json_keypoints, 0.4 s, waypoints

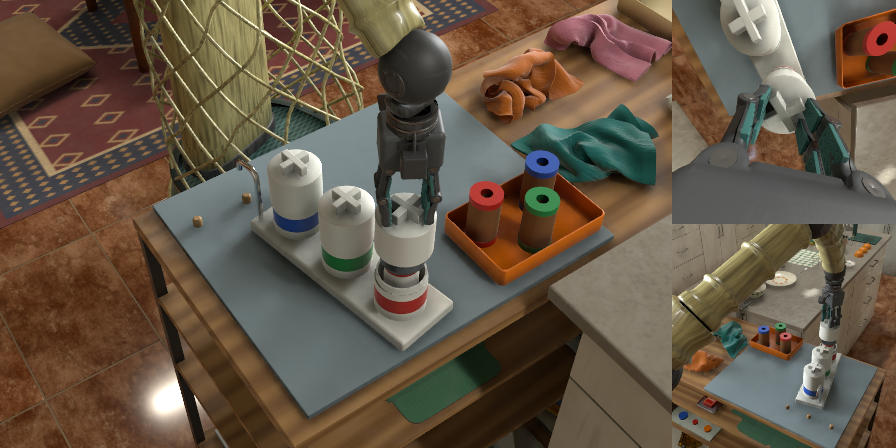R 800 -586 1046, -1 0 -100, 77 63 -1, 44. Camera 1243 -1318 1940, -41 53 -74, 81 59 -2
{"arm": {"points": [800.9, -585.2, 1166.3, 775.4, -606.0, 1046.5, 825.1, -565.3, 1046.1]}}

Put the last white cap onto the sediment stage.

{"arm": {"points": [800.6, -585.2, 1161.3, 779.3, -602.3, 1041.4, 820.7, -568.8, 1041.1]}}
